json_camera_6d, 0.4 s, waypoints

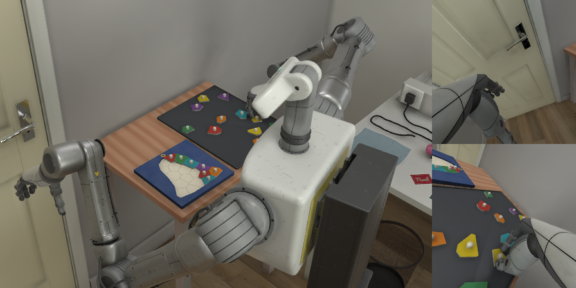R 154 -108 2224, -3 78 63, -94 -23 25, 9, tips 16 33 135, 17 68 136, 7 47 80, -11 44 71. L -451 149 1564, -3 78 63, 86 34 -38, 104, tips 9 10 133, 25 -112 135, 6 -113 135, -11 -113 131. Base. Camera 1341, 3 -77 -63
{"right": {"position": [0.154, -0.108, 2.224], "rotation": [-0.337, 0.586, -0.737, -0.941, -0.233, 0.246], "gripper": 0.009, "thumb": [0.016, 0.033, 0.135], "index": [0.017, 0.068, 0.136], "middle": [0.007, 0.047, 0.080], "ring": [-0.011, 0.044, 0.071]}, "left": {"position": [-0.451, 0.149, 1.564], "rotation": [0.513, -0.528, 0.676, 0.858, 0.343, -0.383], "gripper": 0.104, "thumb": [0.009, 0.010, 0.133], "index": [0.025, -0.112, 0.135], "middle": [0.006, -0.113, 0.135], "ring": [-0.011, -0.113, 0.131]}, "base": [0.000, 0.000, 0.000]}

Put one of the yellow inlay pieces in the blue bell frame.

{"right": {"position": [0.154, -0.109, 2.224], "rotation": [-0.324, 0.589, -0.740, -0.945, -0.227, 0.234], "gripper": 0.000, "thumb": [0.017, 0.039, 0.135], "index": [0.017, 0.062, 0.136], "middle": [0.007, 0.047, 0.081], "ring": [-0.011, 0.044, 0.071]}, "left": {"position": [-0.451, 0.149, 1.563], "rotation": [0.513, -0.529, 0.676, 0.858, 0.344, -0.383], "gripper": 0.104, "thumb": [0.009, 0.010, 0.133], "index": [0.025, -0.112, 0.135], "middle": [0.006, -0.113, 0.135], "ring": [-0.011, -0.113, 0.131]}, "base": [0.000, 0.000, 0.000]}
